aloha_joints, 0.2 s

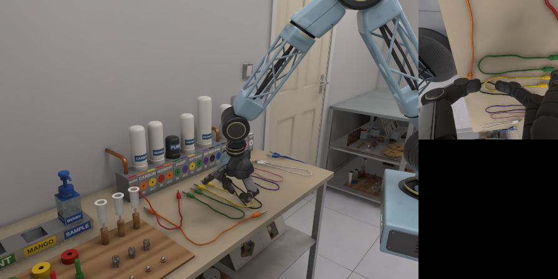R joints -22 28 -8 120 -16 35 47, 603 86 882, 3 -22 -97, 95 -30 10, 26, tips 0 -26 157, 30 125 157, 0 24 160, -30 125 157. Torso joints 455. Base. Camera 244 987 1415, 43 -84 -33, -89 -46 0
[-0.388, 0.486, -0.141, 2.093, -0.279, 0.610, 0.815, 0.17, 0.000, -0.026, 0.157, 0.030, 0.125, 0.157, 0.000, 0.024, 0.160, -0.030, 0.125, 0.157, 0.455, 0.000, 0.000, 0.000]

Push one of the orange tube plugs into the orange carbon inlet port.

[-0.396, 0.500, -0.162, 2.159, -0.226, 0.590, 0.906, 0.17, 0.000, -0.026, 0.157, 0.030, 0.126, 0.156, 0.000, 0.024, 0.160, -0.030, 0.124, 0.158, 0.455, 0.000, 0.000, 0.000]
